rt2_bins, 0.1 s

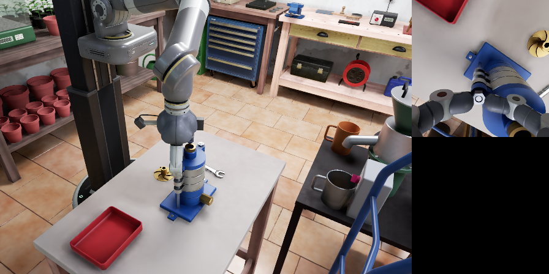R 584 -417 183, 0 0 -100, -44 90 0, 12, tips 0 -20 157, 30 115 165, 0 15 158, -30 115 165. Camera 889 -948 713, -32 75 -58, 90 42 5

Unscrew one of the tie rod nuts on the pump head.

0 128 128 128 128 128 165 255 128 129 128 128 127 129 128 127 128 128 128 128
